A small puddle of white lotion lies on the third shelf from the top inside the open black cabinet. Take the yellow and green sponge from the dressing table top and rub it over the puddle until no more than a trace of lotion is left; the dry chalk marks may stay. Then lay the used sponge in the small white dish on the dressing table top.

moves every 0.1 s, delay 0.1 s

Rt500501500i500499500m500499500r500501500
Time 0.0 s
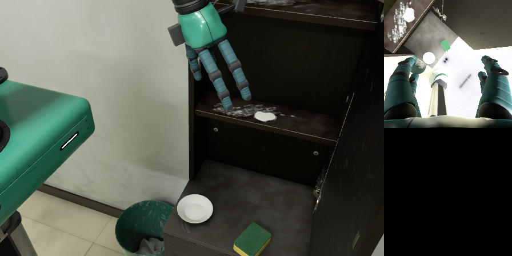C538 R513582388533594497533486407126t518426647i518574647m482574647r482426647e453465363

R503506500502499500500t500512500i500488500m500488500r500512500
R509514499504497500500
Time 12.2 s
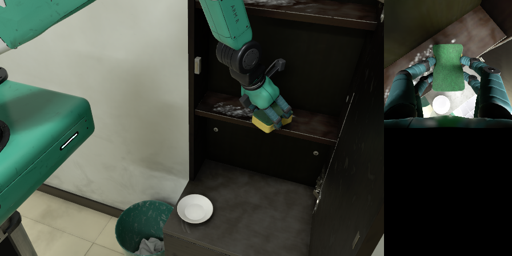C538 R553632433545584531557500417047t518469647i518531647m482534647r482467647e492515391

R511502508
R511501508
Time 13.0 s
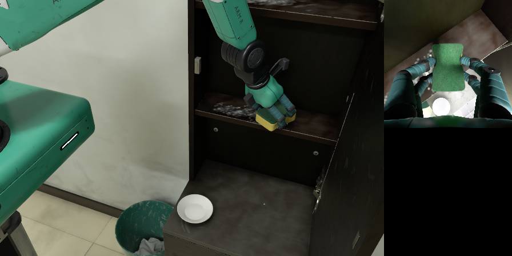C538 R555632435545584531557500418047t518469647i518531647m482534647r482467647e492517391

R491501494
hold
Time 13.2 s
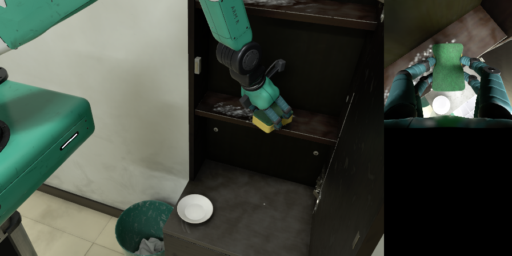C538 R553632433545584531557500418047t518469647i518531647m482534647r482467647e492515391

R505500504
R509499507
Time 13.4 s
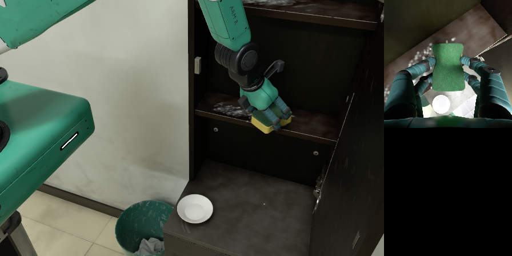C538 R552632433545584531557500417047t518469647i518531647m482534647r482467647e492515391

R506495508500499500500
R498492507
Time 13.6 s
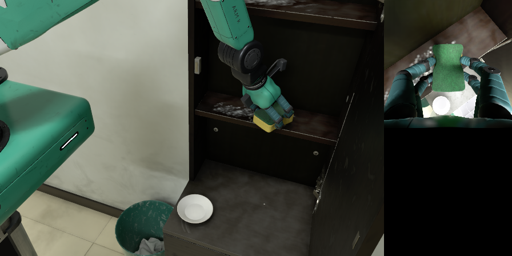C538 R554632434544584531557500418047t518469647i518531647m482534647r482467647e492516391

R487492511500497500500
R477496516500495500500
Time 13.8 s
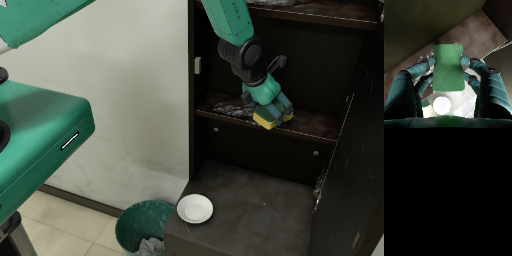C538 R553630436544584531557500418047t518469647i518531647m482534647r482467647e491515391

R475501518500495500500
R479505515500496500500
